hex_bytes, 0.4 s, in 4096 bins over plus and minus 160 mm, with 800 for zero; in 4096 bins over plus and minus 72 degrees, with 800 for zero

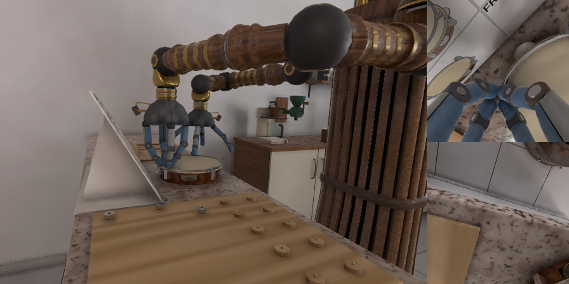R -55 212 1062, 0 100 -4, -6 -4 -100, 195, tips 0 -137 159, 138 0 162, 0 139 161, -138 0 162. L -134 177 732, 0 100 0, -38 0 92, 8, tips 0 13 179, 15 0 180, 0 -15 180, -15 0 180. Base. Camera 1121, 1 16 99, 100 -3 0

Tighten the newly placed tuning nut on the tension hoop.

8008008008008008000008008008008008008008008008008008008007FD7FC84480280184EFFF8007BA7DE76C8007C37FC85A7C58557FF7C7800800800
